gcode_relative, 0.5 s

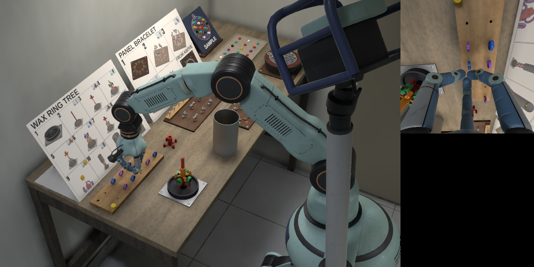R 566 73 72, 0 0 -100, 77 -64 0, 4, tips 0 -12 144, 7 4 143, -8 5 143. Base. Camera -63 1022 1186, 29 -70 -65, -92 -39 1

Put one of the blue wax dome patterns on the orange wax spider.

G91 G1 X4.1 Y1.1 Z-4.5 A-0.2 B0.1 C2.6 S14.8
M100 (thumb) 0.0 -2.8 1.9
M100 (index) 6.1 3.8 3.8
M100 (middle) -4.5 2.4 2.7
